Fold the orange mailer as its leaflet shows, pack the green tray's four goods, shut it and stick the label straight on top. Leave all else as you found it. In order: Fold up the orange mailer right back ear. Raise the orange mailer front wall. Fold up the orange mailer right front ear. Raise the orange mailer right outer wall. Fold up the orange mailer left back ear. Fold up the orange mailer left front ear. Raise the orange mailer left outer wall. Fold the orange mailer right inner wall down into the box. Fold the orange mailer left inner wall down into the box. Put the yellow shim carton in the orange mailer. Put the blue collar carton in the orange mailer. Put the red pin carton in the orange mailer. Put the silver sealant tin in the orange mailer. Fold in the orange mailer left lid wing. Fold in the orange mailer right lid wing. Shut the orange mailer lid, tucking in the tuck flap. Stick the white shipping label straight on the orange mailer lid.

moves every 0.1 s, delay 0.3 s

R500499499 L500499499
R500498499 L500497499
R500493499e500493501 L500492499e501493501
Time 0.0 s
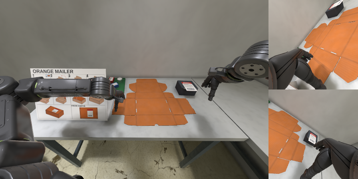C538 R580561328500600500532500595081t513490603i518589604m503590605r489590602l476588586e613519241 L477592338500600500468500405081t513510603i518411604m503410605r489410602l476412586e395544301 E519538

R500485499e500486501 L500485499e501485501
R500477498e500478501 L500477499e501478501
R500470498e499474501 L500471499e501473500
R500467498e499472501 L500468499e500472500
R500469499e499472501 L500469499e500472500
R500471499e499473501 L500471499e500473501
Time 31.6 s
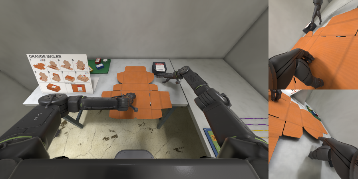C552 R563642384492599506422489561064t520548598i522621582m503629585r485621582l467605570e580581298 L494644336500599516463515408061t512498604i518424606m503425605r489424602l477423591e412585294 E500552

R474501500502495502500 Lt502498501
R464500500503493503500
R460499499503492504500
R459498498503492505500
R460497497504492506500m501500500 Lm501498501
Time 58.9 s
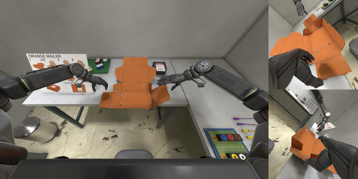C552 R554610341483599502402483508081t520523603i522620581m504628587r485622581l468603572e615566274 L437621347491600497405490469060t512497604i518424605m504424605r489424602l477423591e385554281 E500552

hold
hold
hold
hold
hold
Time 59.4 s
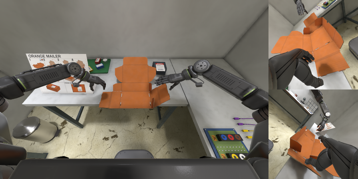C552 R552609341483598502402483508081t520523603i522620581m504628587r485622581l468603572e614566275 L435621347490599497406490468060t512497604i518424605m504424605r489424602l477423591e384553280 E500552

hold
R501499497 L501499499
hold
L501499498
hold
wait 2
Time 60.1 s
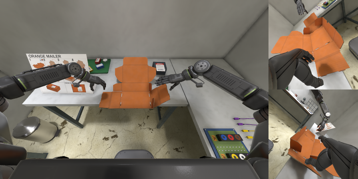C552 R552609341483598502402483508081t520523603i522620581m504628587r485622581l468603572e615565274 L435621347490599497406490468060t512497604i518424605m504424605r489424602l477423591e384553281 E500552

Rt498497502i499489511m499487511r502483514l503492508
Rt493483502i496457525m499451519r505452521l509474519
Rt493478501i496461522m500459516r504461517l508479516
Rt495475499i497481511m500475504r502485505l505492506
Rt495481498i499499502m500501498r501504500l502503498
Rt500487498i499503500
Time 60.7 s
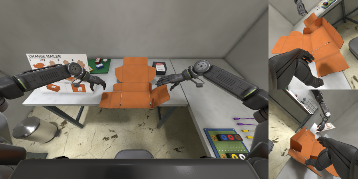C552 R552609341483598502402483508071t516514605i520596600m503598607r488592600l473589585e615565274 L435621347490599497406490468060t512497604i518424605m504424605r489424602l477423591e384553281 E500552

Ri500502499r500503501
Rr500502500
hold
Lt501495500i500495500m500494500r500494500l500496498
Ri500499501 Lt503482500i500492499m500484499r500487499l499488494
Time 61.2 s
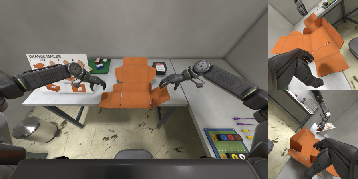C552 R552609341483598502402483508081t512490603i518587605m503590605r490589602l477585587e615565274 L435621347490599497406490468060t512497604i518424605m504424605r489424602l477423591e384553281 E500552

Lt503473501i501482496m500481498r499482496l498490495
Ri499500500 Lt504468496i502482494m500481496r498482494l496492495
Ri500501500 Lt504469493i503482493m500481494r497482493l496494496
Li502484491m500482492r498483491l496492494
Li502486490m500485492r498485490l496491493
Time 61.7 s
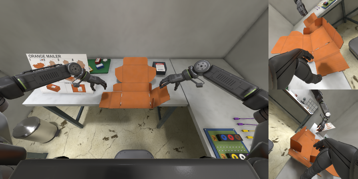C552 R552609341483598502402483508081t513490603i518589604m503590605r490590602l477585587e615565274 L435621347490599497406490468057t514482605i518415604m504410604r489412601l476413586e384553281 E500552

Li501488491m500489494r499488491l497492493
Li501488489m500492496r499492494l497493493
Li501491490m500494497r500495496l498495494
Lm500495497r500496497
Lm500495497r500496497l499497497
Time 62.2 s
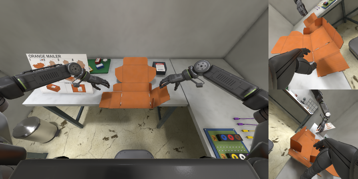C552 R552609341483598502402483508081t513490603i518589604m503590605r490590602l477585587e615565274 L435621347490599497406490468054t518452598i522387589m503383594r486385587l470401577e384553281 E500552

Li500499499m500495497l499497496
Lm500495496l499498497
Lm500496497l500500499
R491500498500500499500t500504501i500492501m500495500r500494500l499495503 Ll500501501
R472502498500500498500t500510501i500487501m500489500r500488500 Lm500499499
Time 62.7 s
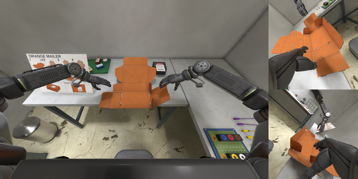C552 R552609341483598502402483508081t513490603i518589604m503590605r490590602l477585587e615565274 L435621347490599497406490468062t518452598i522380581m503375589r485378582l468396572e384553281 E500552

R453504497500500497500t500509501i500493501m500488500r500488500l500495502
R441505497500500496500i500495500m500495500r500494500l500497501 Lm500499499
R437505496500500496500t500505500i500497500m500495500r500497500 L497502507502502501500m500497496
R437504496500500497500t500505500i500497500m500499500e472505531 L491507524506505503500m500497496
R439508496500500497500t500519500i500491500m500494500e470503531 L486512540510508505500m500499498
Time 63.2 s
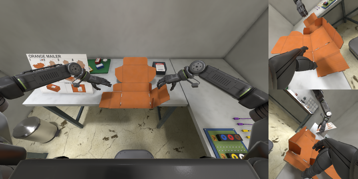C552 R543610341485599502401485508068t513499605i518579605m503579605r490578602l477578591e611567279 L435621347490599497406489468063t518452598i522380581m503373588r485378582l468397571e384553281 E500552

R442515497500500496500t500503500i500498500m500499500e466505531 L483514549512510506500
R448526497500500495500t500497500i500501500e465511527 L483518549513510507500m500498497
R457538498500500495500 L485522545512510506500
R465546498500500495500 L489529535510507505500
R472551498500501495500 L495535523506504503500
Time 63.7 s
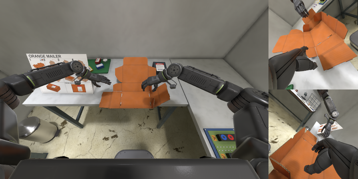C552 R520614340491600501401491508049t513511605i518571606m503575605r490577602l478575592e601569289 L431624358486599506404488475063t518452598i522380581m503372587r485378582l467397572e389556286 E500552

R478551498500501495500 L502537512
R485549498 L508534504
R491542498 L513527500
R496531499 L515518498
R500520499 L515506493
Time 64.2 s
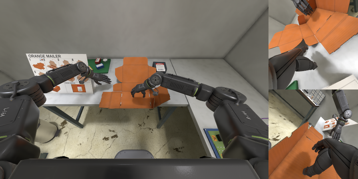C552 R505632339498600500400498508060t513503605i518575606m503576605r490576602l478575592e588577296 L427636373481596519403485482063t518452598i522380581m503372587r485378582l467397572e400565294 E500552

L515493485499497500500
L513484478498494500500e480481490
R501507499 L511480472496490499500e475476487
Rt500501500i500501500 L511482467495487498500i502498499e475475486
L513485464493484498500i504498498
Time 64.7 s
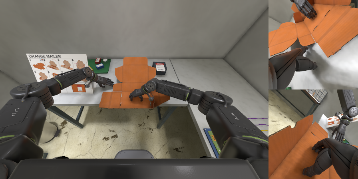C552 R502644340500600500400499509060t513503605i518575605m503575605r490576602l478575592e583583296 L433642371481596519403484480063t518452598i522380582m503372587r485378582l467397572e400567294 E500552

Ri500502500m500502501 L515489464492483497500i507497496
L518492465492482497500i507496495
Rt500502500i500503500m500502501 L521494468492483496500i505496494
L527494472491486496500i501497496
Rt500503500m500503501 L532494479492491496500i497499500
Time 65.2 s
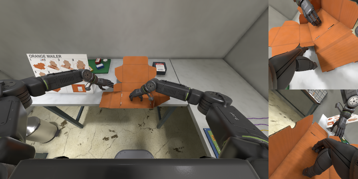C552 R502644340499600500400499509060t513502604i518574605m503575605r490576602l478575592e583583297 L437636359480598509408485464063t518452598i523380582m503372587r485378582l467397572e393559290 E500552

L536495486493497497500i493502503
L538497495495504497500i492505507
L536503505497511498500i494502502e524506521
Ri500503499e499499501 L533510512499516499500i499495494m500497496
L529518517500518500500i503498497m502494492
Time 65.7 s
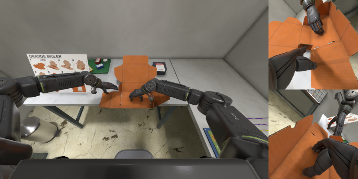C552 R502644340499600501400499509060t513502604i518575605m503575605r490576602l477575592e583583297 L450634348485599494415484450063t518452598i521379581m503372587r485378582l467397572e393555291 E500552

Rt499503500 L523519516500516500500i505500500m504494492
Ri500499500 L514514511m504495492
Rt499504501i500498501m500504502 L506507504500505500500m501497495
L501502501m498501501r499500499
Lm498501502
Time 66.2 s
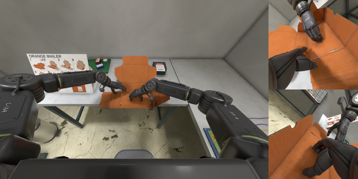C552 R502644340499600501400499509062t513502604i518578605m504575605r490576602l477575592e583582297 L461638352485599495407484468065t518452598i520379580m504368583r485378582l467397572e403560298 E500552

Rt499504500 Lm498501501
L495496497500496500500m499500500r499500500
L486486489500489500500m499502502
Rm499504502 L474481483500482500500m500502502r498501502
R501507498 L463483481500478500500m500502502r499501502
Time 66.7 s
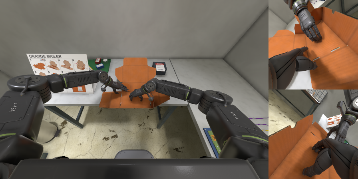C552 R502644340499600501400499509060t513502605i518576606m504575605r490576602l477576591e583582297 L463640353485599495405484472065t518452598i522379581m504369584r485378581l467397572e405562299 E500552

L454490478500480500500m500501501r500500501
Rt498504501 L450498472r501500500e463490465
L449504466500494500500e462494458
L449507460e465496456
Rt499504500 L454507455m500499500
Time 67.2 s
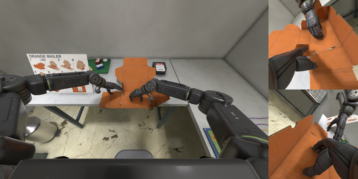C552 R502644340499600501400499509060t513503604i518576606m503576605r490576602l477576591e583582297 L452635347486599493414484452063t518452598i522379581m504372586r484378582l467397572e393556291 E500552

Rt500506500i500498500m500500501 L464506448499499500500
Rt501515499i500492500m500496499 L475506442499498500500
Rt501526497i499487499m500493499 L484505437499497500500
Rt501522499i500490500m500494500 L493506436499497500500
Rt501514499i500495500m500499500 L504509437499497500500
